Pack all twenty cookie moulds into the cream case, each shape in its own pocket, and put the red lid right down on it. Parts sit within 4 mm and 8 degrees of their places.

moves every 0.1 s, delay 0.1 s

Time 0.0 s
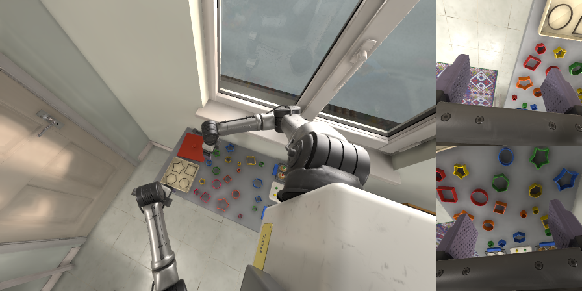C562 R482687344500600500540500592094e562627349 L430685278500600500540500592094e456650201 E433562

hold
R501500496
R503500490
R507500479
R511500469
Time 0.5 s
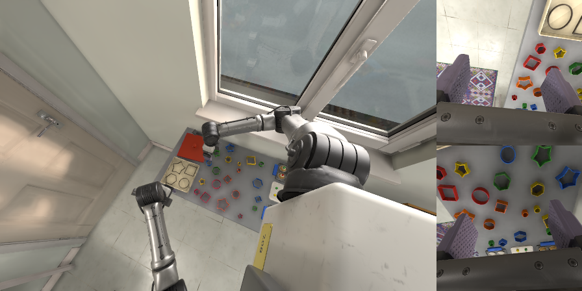C562 R483687341500600500540500592094e563627348 L430685278500600500540500592094e456650201 E433562

R512500468
R508500476
R504500487
hold
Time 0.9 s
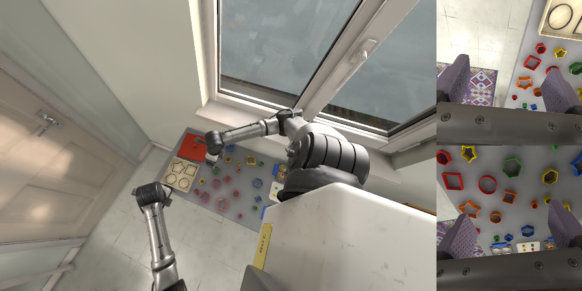C562 R486687330500600500540500592094e566629346 L430685278500600500540500592094e456650201 E433562

hold
hold
hold
B500500496
B500500489
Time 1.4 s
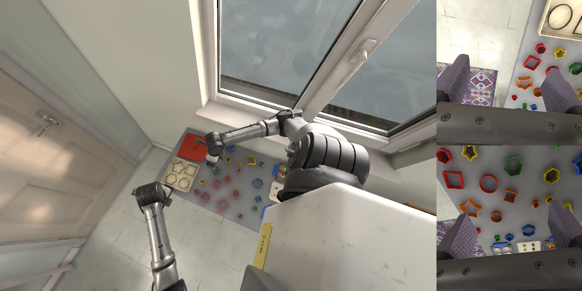C562 R487687330500600500540500592094e566629346 L430685278500600500540500592094e456650201 E433562

R501500500 B500500482
B500500475
B500500467
B500500460
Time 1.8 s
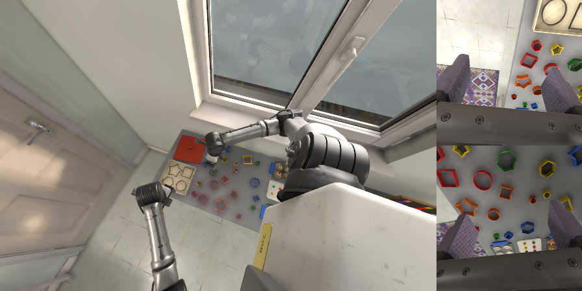C562 R491688328500600500540500592094e569630345 L434686276500600500540500592094e461651199 E433562

B500500453
B500500448
B500500442
B500500436
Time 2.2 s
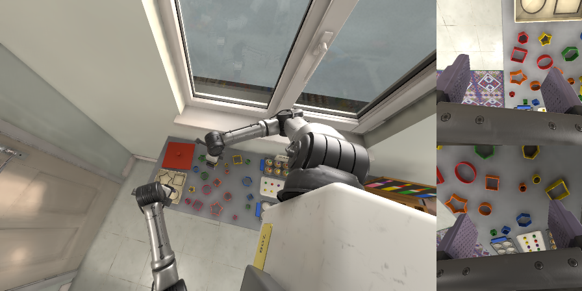C562 R497686327500600500539500592094e573628344 L441684275500600500539500592094e468649197 E433562

B500500431
B500500427
B500500423
B500500419
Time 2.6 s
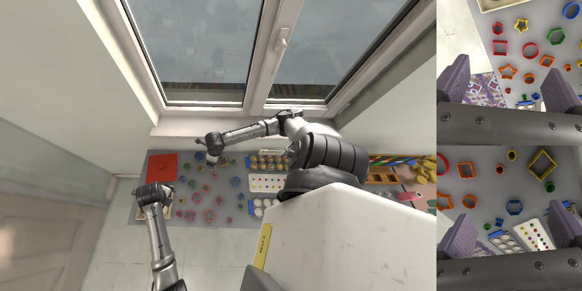C562 R500689326500600500541500591094e576631341 L443687275500600500541500591094e468652196 E433562

B500500416
B500500414
B500500413
B500500412
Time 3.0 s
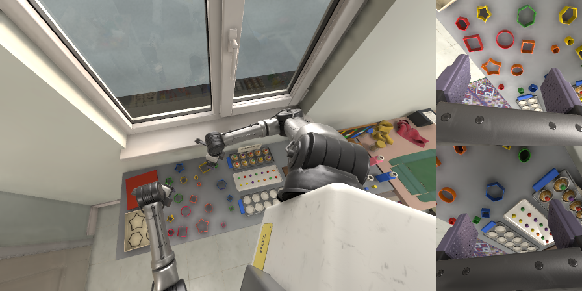C562 R499684328500600500541500591094e574626345 L441682277500600500541500591094e467647198 E433562

B500500412
B500500411
B500500413
B500500414
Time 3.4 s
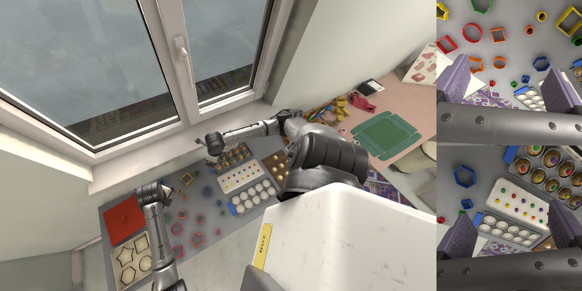C562 R498690330500600500539500592094e577632347 L442688278500600500539500592094e470653202 E433562

B500500417
B500500419
B500500423
B500500427
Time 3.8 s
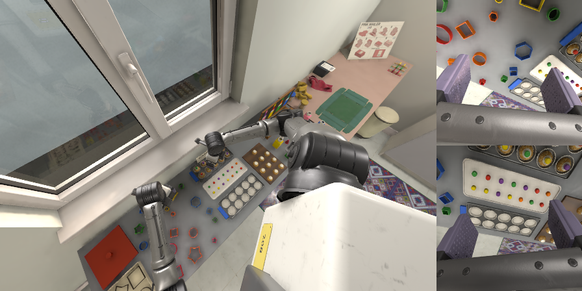C562 R498684330500600500541500591094e574626346 L441683280500600500541500591094e467647201 E433562

B500500431
B500500436
B500500441
B500500447
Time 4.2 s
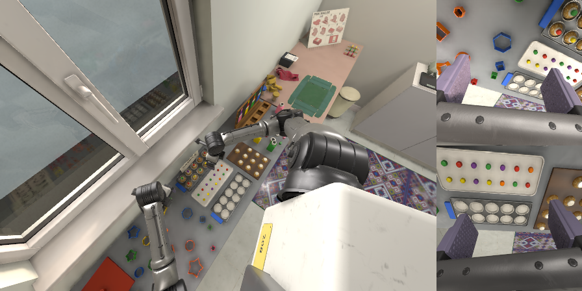C562 R499682331500600500540500592094e576624347 L443680279500600500540500592094e469645201 E433562

B500500454
B500500461
B500500467
B500500474
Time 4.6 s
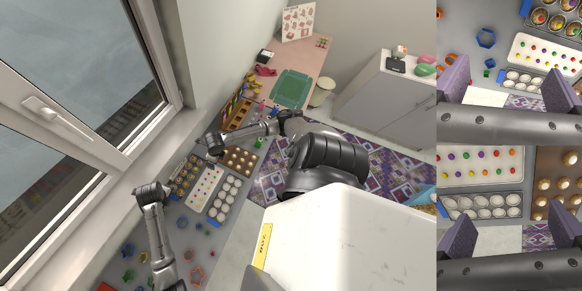C562 R499686329500600500540500592094e576628346 L442684277500600500540500592094e469649200 E433562

B500500482
B500500489
hold
hold
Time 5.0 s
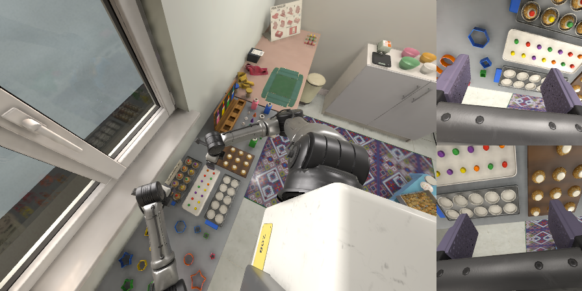C562 R494685328500600500538500593094e572627346 L439683275500600500538500593094e467648199 E433562

hold
hold
L500502500
R500499500e500503502 L500505500e500505500
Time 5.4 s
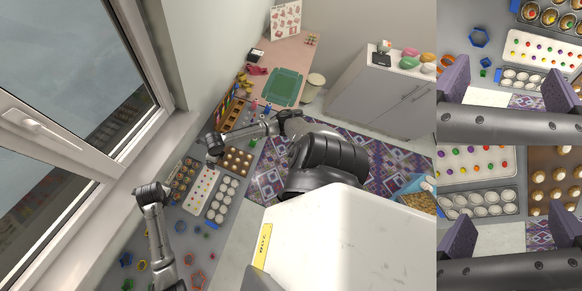C562 R494685328500600500537500593094e572627346 L438684275500600500537500593094e467648199 E433562

Re500506503 L500509500e500510500
Re500508504 L500512500e500513500
Re500509505 L500513500e500514500
Re500510506 L500516500e500517500
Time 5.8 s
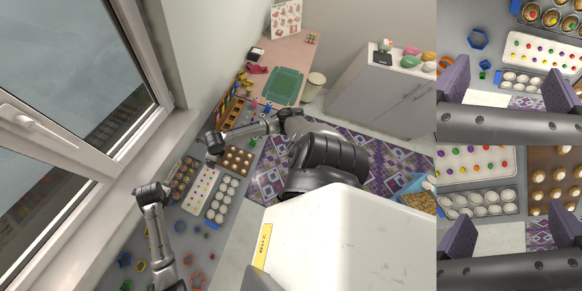C562 R496682327500600500539500592094e575626345 L440684274500600500539500592094e467648198 E433562

Re500512506 L500519500e500519500
Re499513506 L500520500e500520500
Re499513506 L500521500e500521500
Re499513506 L500522500e500521500
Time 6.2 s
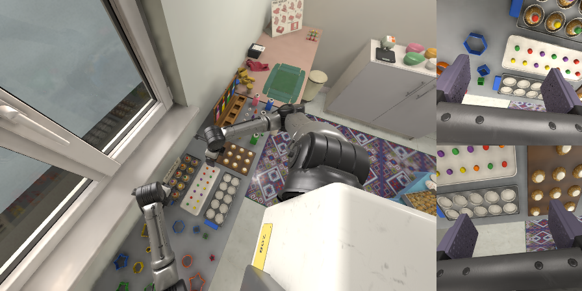C562 R494674329500600500539500592094e574622349 L438684277500600500539500592094e465647201 E433562

Re499513506 L500522500e500521500
Re498513506 L500521500e500521500
Re498514506 L500520500e500521500
Re498514506 L500519500e500521500
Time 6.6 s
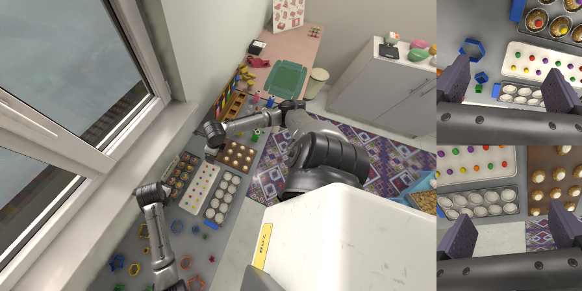C562 R499663325500600500539500592094e577617348 L443682272500600500539500592094e471645196 E433562

Re498513505 L500517500e499519500
Re498511504 L500514500e499516500
R500501500e498508503 L500511500e500512500
Re499506502 L500509500e500509500
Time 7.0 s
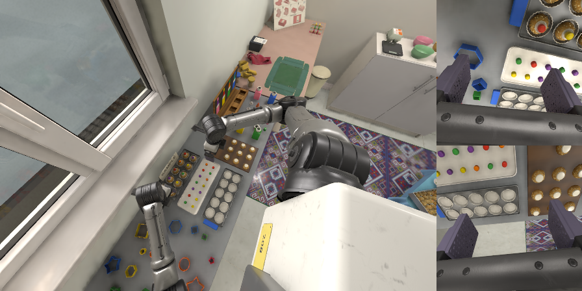C562 R494657331500600500539500592094e571617356 L438683279500600500539500592094e464648203 E433562

L500506500e500506500
hold
hold
hold
